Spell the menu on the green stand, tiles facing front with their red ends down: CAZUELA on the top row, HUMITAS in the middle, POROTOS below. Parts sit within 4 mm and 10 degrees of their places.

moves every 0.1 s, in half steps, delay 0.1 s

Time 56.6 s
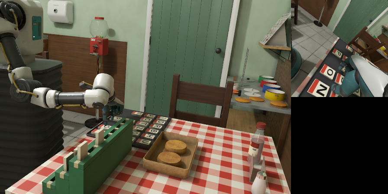C517 R466613511493600505531497595031t515515624i515578626m506543574r490540566l479539560e389577487

R501534516
R499524504
R499508502500500500500
hold
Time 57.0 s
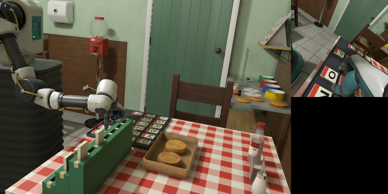C517 R466619513491599506532497595031t515515624i515578626m506543574r490540566l479539560e389578489

hold
hold
R499510502t500505500i500495500
R498522503498500499500
R498522503t500505500i500495500
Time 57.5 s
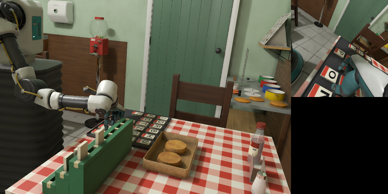C517 R466621513491599506532497595026t516518625i515575626m506543574r490540566l479539560e389578490

Rt499505500i499494500
Ri499494500
Rt499504500i500494500
Rt499505500i500493500
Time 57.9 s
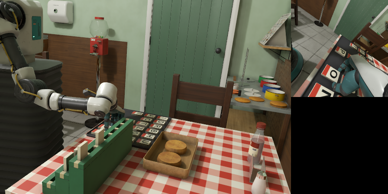C517 R466622513492600505532498595021t515520625i515569626m506543574r490540566l479539560e389578490

Rt500504499i501495499
Rt500511498i501489497m500500498r500501498l500501498
Rt501518496i503484495m500500497r500500497l501500497
Rt501520496i502483495m500500497l501501497
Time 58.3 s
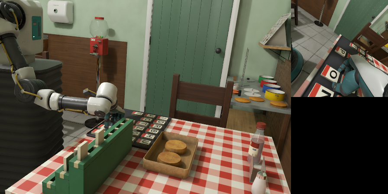C517 R466622513492600505532498595020t516520625i515566625m506543572r490540565l479539558e389578490

R499490502t501521495m500500497r500500497l501501497
R497474500498500499500t501519496i502483495m500500497r500500497
R496460489498500493500t501520495m500500497r500500497l500500498
R491456473498498483500t501519496m500500497r500500497l500500498
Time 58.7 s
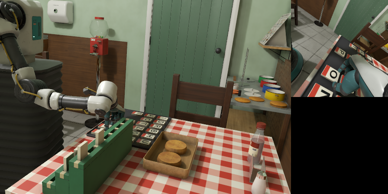C517 R466618512493600504532498595019t515521625i515567625m507543569r490540561l479540555e388578489

R484460452497498475500
R479462436496496466500m500500497r500501497l500501498
R476464426495496461500
R475468422495496458500m500500497l500501498
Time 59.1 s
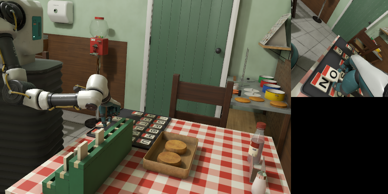C517 R464611501514599502529494595019t515521625i515567625m507544565r490541558l479541553e378578478

R475472422492496458500m500501498r499501498
R473476424492496458500
R475478425492496458500
R475480422490498457500
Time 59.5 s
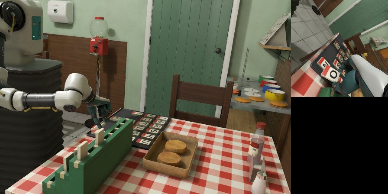C517 R460606485541591498525491597019t515521625i515567625m507544563r490542556l478541552e362574463

R476480420488498457500m500501499r500502499l500501499
R475480422488498457500
R476478423486500459500
R478478424486502459500
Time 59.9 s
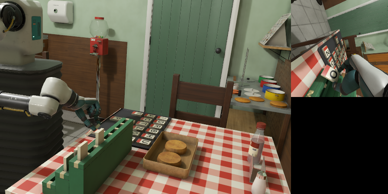C517 R456602470564576493521492597020t515521625i515567625m507545562r490543556l478542551e346563451

R481478427485502461500
R484482432484504462500
R488484437483506467500
R490486441483506469500
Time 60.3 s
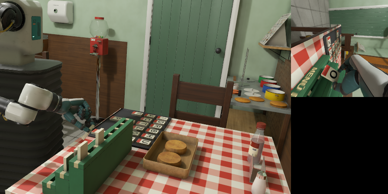C517 R454598456581557485521496598020t515521625i515567625m507545562r490543556l478542551e336554445

R490488444482506474500
R492490448484506475500
R494492455484508478500
R495496461486508479500
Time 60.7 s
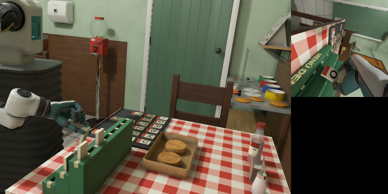C517 R452596445588541477525502597020t515521625i515567625m507545562r490543556l478542551e332549444

R496502469488506483500
R497510475490504487500
R501518483493502492500
R505524491
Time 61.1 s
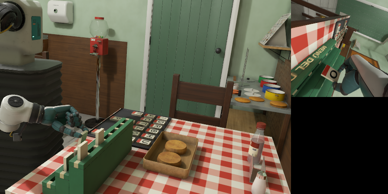C517 R452597439591531472528506596020t515521625i515567625m507545562r490543556l478542551e330553446

R506522499498502499500
R503512502
R502502504500500500500
hold
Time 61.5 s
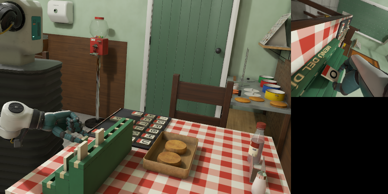C517 R453601439591531471529506596020t515521625i515567625m507545562r490543556l478542551e331557449

hold
R502506501500500503500
R506514502501500506500
R512514504
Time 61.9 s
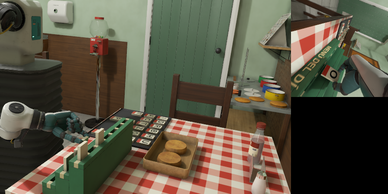C517 R453602439590532471529506596020t515521625i515567625m507545562r490543556l478542551e332559450

R515508507502500501500
R506508505503502490500
R493510502503502480500
R480518502501502470500
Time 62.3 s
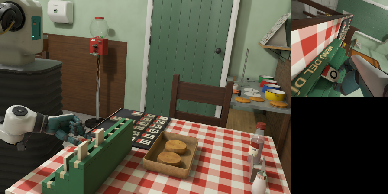C517 R454604439592528471530503595020t514521625i515567625m507545562r490543556l478542551e333564454

R478522503494500465500
R482518504494500475500t504519496
hold
R500498503500502497500
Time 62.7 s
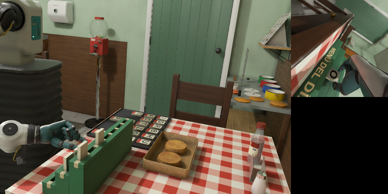C517 R451607440595512470530500595020t516521625i515567625m507545562r490543556l478542551e332569460

R502498501
hold
hold
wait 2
R503498502
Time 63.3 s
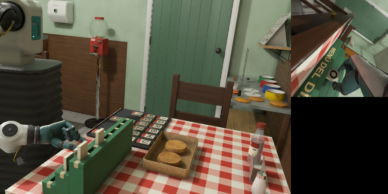C517 R451607440595512470531500595020t516521625i515567625m507545562r490543556l478542551e332570460

hold
hold
R500500503500498500500
hold
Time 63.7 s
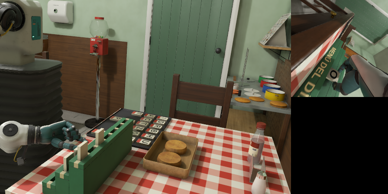C517 R451607440595512470530500595020t515521625i515567625m507545562r490543556l478542551e332570460

hold
R500498503t501510498i501491498
R500496503t501500500i500500501
R495492504t500498500i500502500
R488486506t500496500i500504500
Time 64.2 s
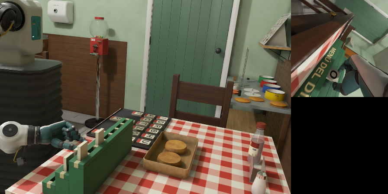C517 R451607440595512470530500595022t515520625i514568626m507545562r490543556l478542551e332570460

R477476510t500491500i500511499m500499503r500499502l500499501
R472470514i500511499m500499506r500496504l501497503
R476472524500498503500t500498500i500507500r500499505l501498506
R487478533504496508500m500500506r500499503l500499504
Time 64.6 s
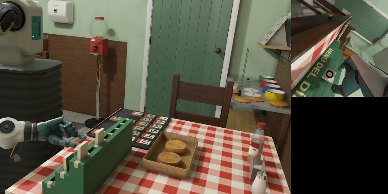C517 R447603441595512471530500595034t515512625i515578625m507544566r490541558l478540553e326563456

R504486546509494512500m500500506r500501505l500500502
R517492556511492516500t500502500l500500502
R528496565512490517500m500499503
R533500569512490520500r500500502
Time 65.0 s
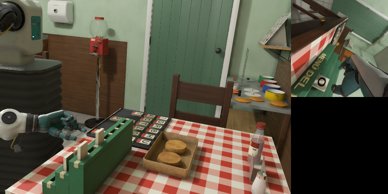C517 R448602451595521475526497597032t515515625i515579626m507544573r490541564l478540557e326563456

R539504571514490521500l500500502
R540506572514490521500
R544508574514490524500r500499501
R543508579515490527500l501500501
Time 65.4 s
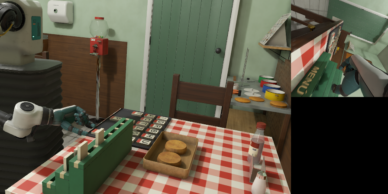C517 R455603464592535483521492597031t515515625i515579626m507543574r490541565l478540559e333570461

R543508584515490529500
R544510587514492531500l501499501
R545512588514492534500
R548512585513494538500
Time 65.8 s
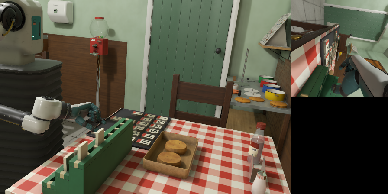C517 R463606480584553492518486597031t515515625i515579626m507543574r490540566l479539560e345578467

R550510572512496543500
R551506555510498543500
R549502541508500542500
R544500534505500542500
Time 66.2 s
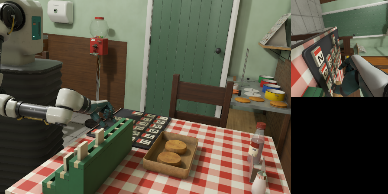C517 R472609493568574498520484597031t515515625i515579626m507543574r490540566l479539560e363581475

R538498532504502544500
R533496533502502542500
R527498534502504542500
R524498534502504542500
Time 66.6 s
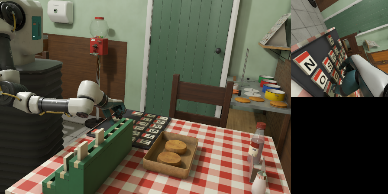C517 R479611500544590499525488596031t515515625i515579626m507543574r490540566l479539560e380579481

R520500533501504538500
R517502531499504534500
R512510527499504527500
R510514520500504523500
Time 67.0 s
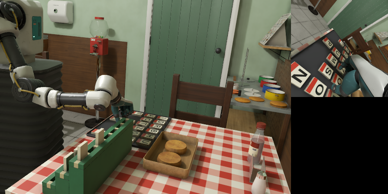C517 R482612505520598499530495595031t515515625i515579626m507543574r490540566l479539560e393575487

R503526512
R501532506501500506500
R498526503
R499510504500500500500
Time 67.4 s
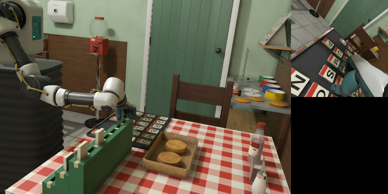C517 R482618507512599499531497595031t515515625i515579626m507543574r490540566l479539560e396574489

R499498504
hold
hold
hold
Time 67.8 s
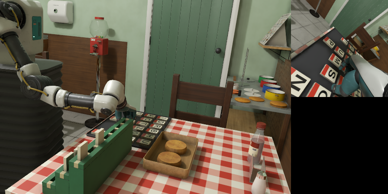C517 R483619508512599499531497595031t515515625i515579626m507543574r490540566l479539560e396574489

hold
R497496500
R497494500
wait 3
R498510503t500505500i501494500
R498522503
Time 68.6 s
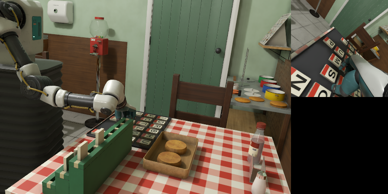C517 R482618507512599499531497595031t515515625i515579626m507543574r490540566l479539560e395574489

R496522505t500505500i501494500
R498508503498500499500t500505500i500494500
Ri500494500
Rt500506500i500494500
